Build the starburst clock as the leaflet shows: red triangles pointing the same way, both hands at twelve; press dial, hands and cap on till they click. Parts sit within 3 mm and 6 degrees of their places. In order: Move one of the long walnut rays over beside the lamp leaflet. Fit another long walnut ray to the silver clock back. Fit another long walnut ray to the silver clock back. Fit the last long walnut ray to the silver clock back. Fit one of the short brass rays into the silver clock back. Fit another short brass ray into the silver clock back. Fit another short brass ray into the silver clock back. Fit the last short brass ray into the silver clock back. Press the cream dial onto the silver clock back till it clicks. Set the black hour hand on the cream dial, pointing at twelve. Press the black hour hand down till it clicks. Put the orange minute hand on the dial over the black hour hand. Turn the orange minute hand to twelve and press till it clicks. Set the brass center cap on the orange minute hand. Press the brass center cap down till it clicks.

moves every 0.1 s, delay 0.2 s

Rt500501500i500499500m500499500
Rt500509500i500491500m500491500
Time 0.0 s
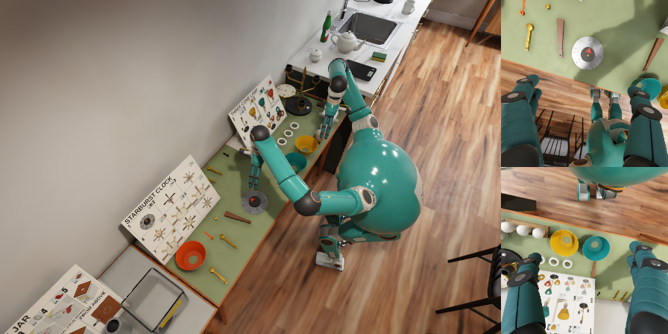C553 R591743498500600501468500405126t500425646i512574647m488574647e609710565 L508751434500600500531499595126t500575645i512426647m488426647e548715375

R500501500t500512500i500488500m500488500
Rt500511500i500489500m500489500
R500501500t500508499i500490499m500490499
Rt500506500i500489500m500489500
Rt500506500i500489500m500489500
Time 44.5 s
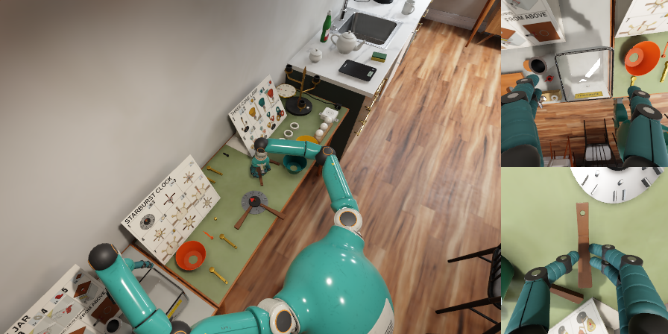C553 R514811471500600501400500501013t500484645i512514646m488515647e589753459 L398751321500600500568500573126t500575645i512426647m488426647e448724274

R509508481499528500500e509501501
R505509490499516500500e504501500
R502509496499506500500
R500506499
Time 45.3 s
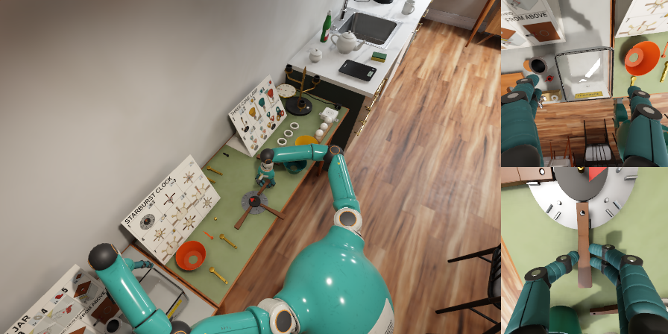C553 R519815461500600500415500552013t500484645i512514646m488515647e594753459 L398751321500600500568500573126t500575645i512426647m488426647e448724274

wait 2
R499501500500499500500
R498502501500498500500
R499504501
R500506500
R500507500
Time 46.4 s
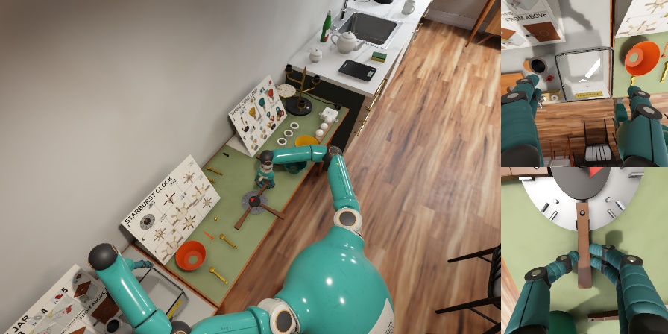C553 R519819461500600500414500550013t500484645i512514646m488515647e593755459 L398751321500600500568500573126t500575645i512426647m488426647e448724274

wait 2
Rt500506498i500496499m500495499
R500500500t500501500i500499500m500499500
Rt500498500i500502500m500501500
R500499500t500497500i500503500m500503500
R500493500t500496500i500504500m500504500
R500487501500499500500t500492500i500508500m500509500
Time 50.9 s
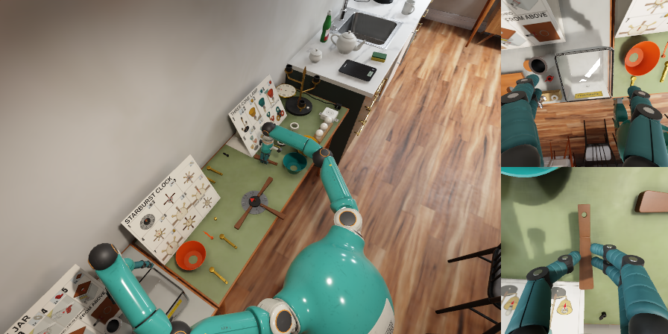C553 R519811498500600500455500411013t500486645i512516647m488517647e582756458 L398751321500600500568500573126t500575645i512426647m488426647e448724274

R464501453499502500500
R463500452499502500500
R463500452500502500500e474498491
R463500453500502500500
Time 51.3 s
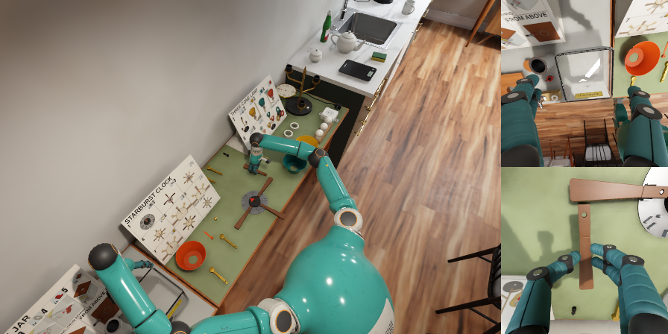C553 R503811478500600500452500412013t500486645i512516647m488517647e573756456 L398751321500600500568500573126t500575645i512426647m488426647e448724274

R466500456499502500500
R473504464499502500500
R481508475
R489510486500501501500
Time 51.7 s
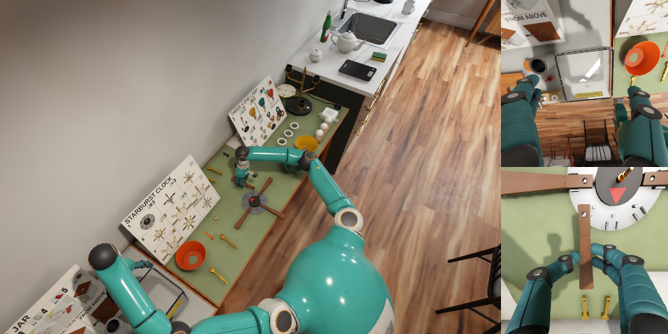C553 R488811458500600500449500414013t500486645i512516647m488517647e560756451 L398751321500600500568500573126t500575645i512426647m488426647e448724274

R496509495
R500505500
hold
R500500500
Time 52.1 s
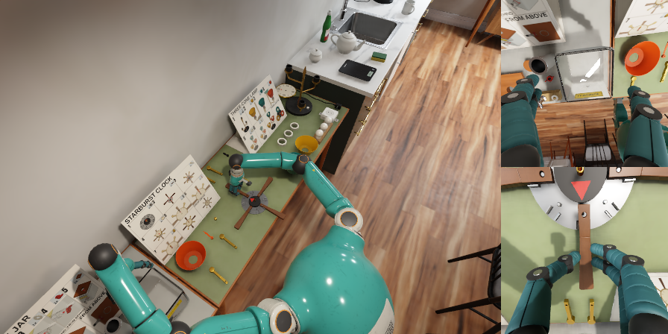C553 R484815452500600500448500415013t500486645i512516647m488517647e558758450 L398751321500600500568500573126t500575645i512426647m488426647e448724274

hold
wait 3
R501501501500499500500
R501502501
R500504500
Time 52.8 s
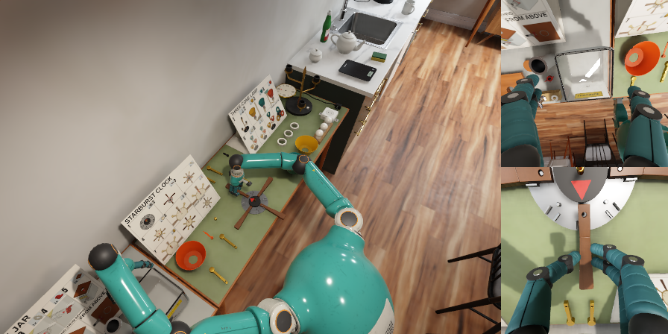C553 R484815453500600500449500414013t500486645i512516647m488517647e558758450 L398751321500600500568500573126t500575645i512426647m488426647e448724274

R500506500
R500507500
R500507500
R500506500
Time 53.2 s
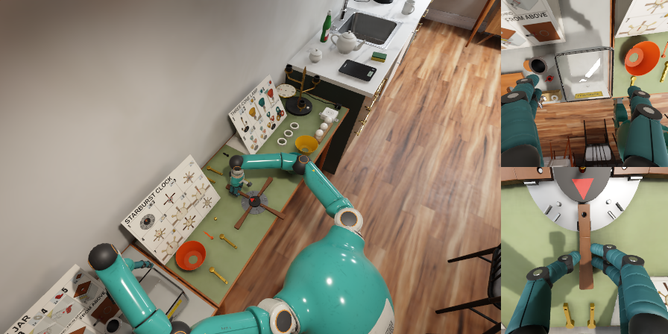C553 R484818453500600500449500414013t500486645i512516647m488517647e558760450 L398751321500600500568500573126t500575645i512426647m488426647e448724274

R500504500
hold
hold
Rt500508497i500493497m500493497
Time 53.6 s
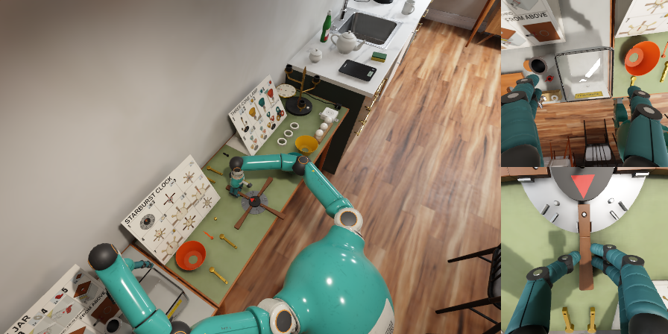C553 R484819453500600500449500414013t500486645i512516647m488517647e558761450 L398751321500600500568500573126t500575645i512426647m488426647e448724274

Rt500503499i500498499m500497499
R500499500t500499500i500501500m500501500
R500498500t500498500i500502500m500502500
R500493500t500497500i500503500m500504500
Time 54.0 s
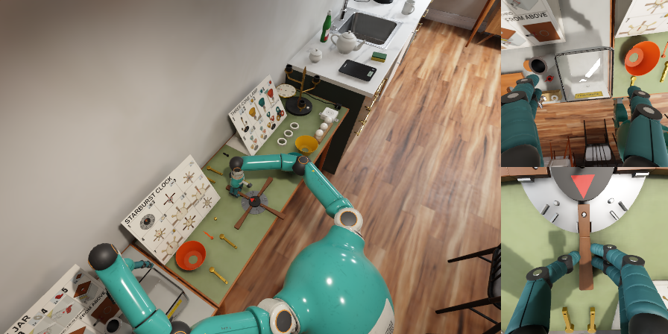C553 R484819453500600500449500414015t500485646i512517646m488517647e558761450 L398751321500600500568500573126t500575645i512426647m488426647e448724274

R500487499t500496500i500504500m500504500e500490500
R499485495t500495500
R498486488i500502500m500501500
R494488472500502500500
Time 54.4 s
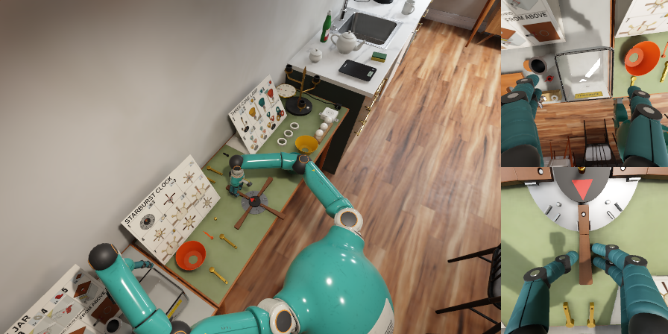C553 R484815452500600500449500414023t500480646i512520647m488521647e558757450 L398751321500600500568500573126t500575645i512426647m488426647e448725274

R492492455500503499500m500499500
R490496445500503499500
R489499441500504500500e481498487
R488500438500504500500e477497483
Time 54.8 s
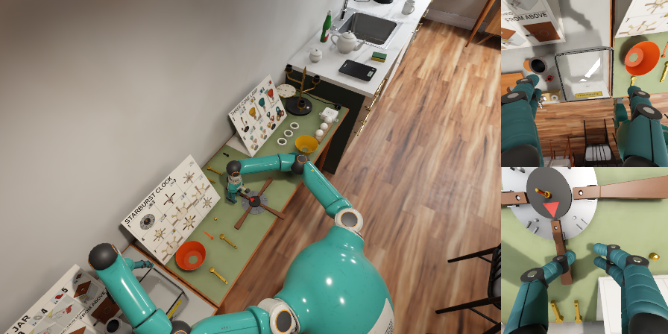C553 R480811434500600500446500416026t500478646i512521647m488521647e553756447 L398751321500600500568500573126t500575645i512426647m488426647e448724274

R488500439499504500500e474499480
R489501439499504500500e474499478
R489500440500504500500e474498475
R491502446500503500500e476499475
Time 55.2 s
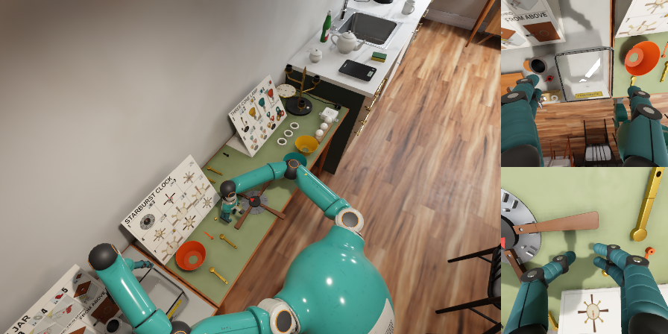C553 R475811407500600500440500420025t500478646i512521647m488521647e542755438 L398751321500600500568500573126t500575645i512426647m488426647e448724274

R492503455499503500500
R495504472
R497505486
R499504495
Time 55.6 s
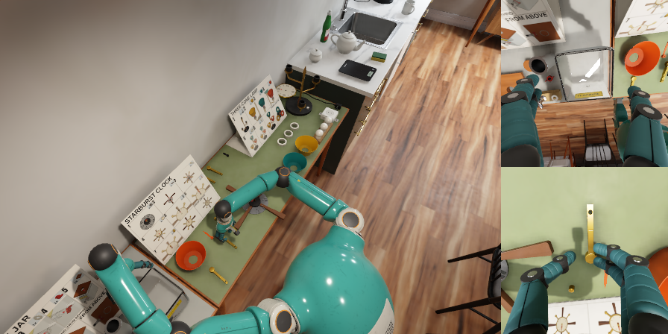C553 R471812388500600500437500422025t500478646i512521647m488521647e533755429 L398751321500600500568500573126t500575645i512426647m488426647e448724274

R500502499500500500500
hold
hold
hold
R501507501t500506500i500495500m500495500
